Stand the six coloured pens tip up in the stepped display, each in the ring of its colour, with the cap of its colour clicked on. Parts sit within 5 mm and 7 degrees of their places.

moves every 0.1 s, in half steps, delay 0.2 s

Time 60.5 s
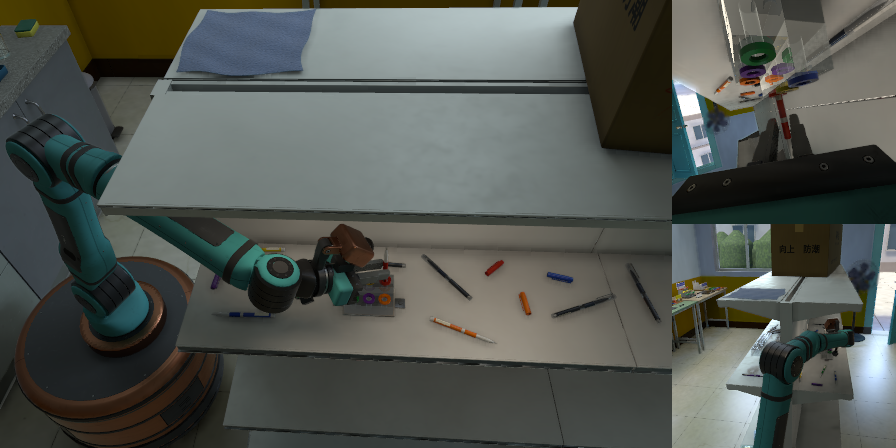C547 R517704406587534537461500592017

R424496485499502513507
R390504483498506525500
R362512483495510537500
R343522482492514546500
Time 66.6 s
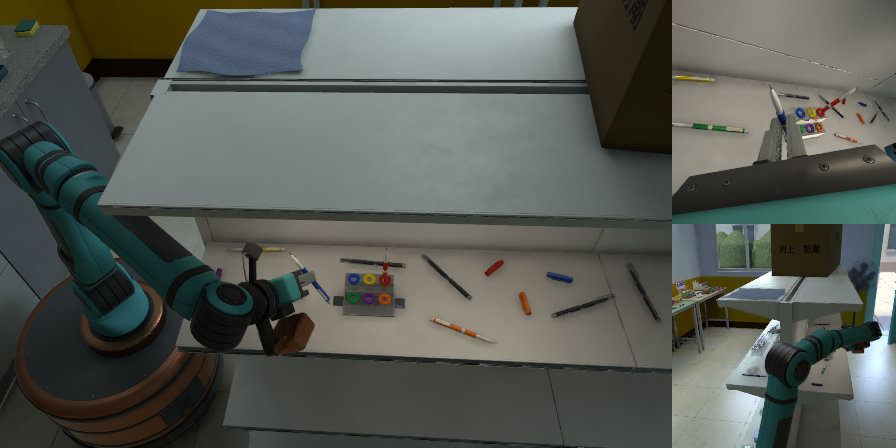C547 R483697399549549572583449478008

R580474542533506565500
R560490542513506553500
R539500534500506539500
R519502521
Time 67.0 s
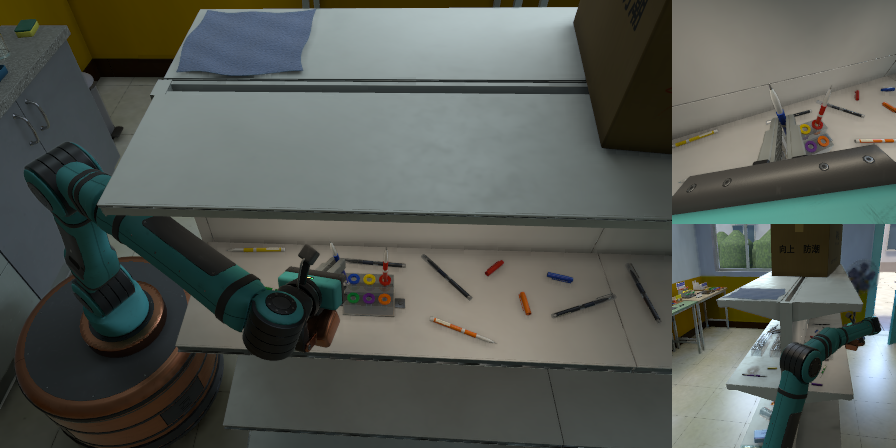C547 R497692404537542583593489464008

hold
hold
R499498503
hold
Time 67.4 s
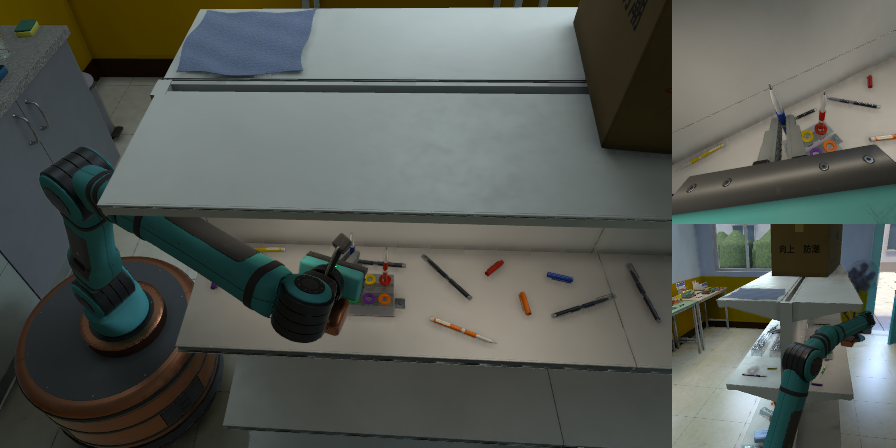C547 R501692407533548581592500462008

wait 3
R497496503
hold
hold
R498504505
R498512505500498500500
R498518505
R499522503
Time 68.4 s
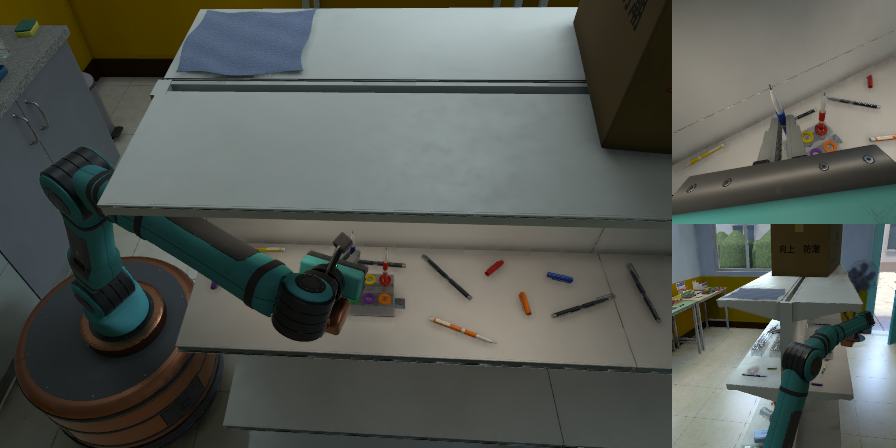C547 R501693408534548581592500462008

R498532501
R498542501
R496546501
R496542501
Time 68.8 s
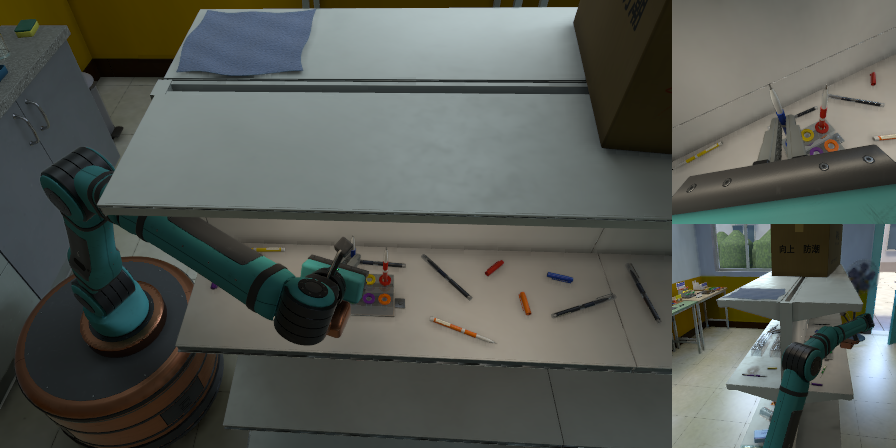C547 R501697408533548582593500463008

R496528501
hold
R499502503498500501500
hold
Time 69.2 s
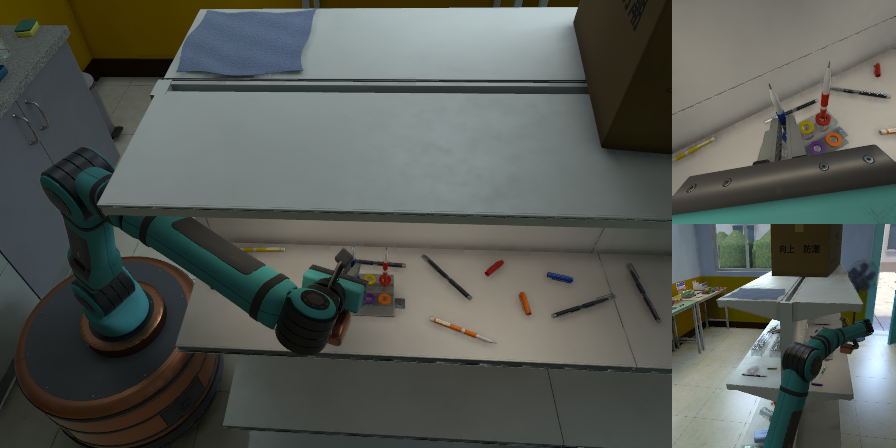C547 R501704408533547582593500463008

hold
hold
R496498501500500500509
hold
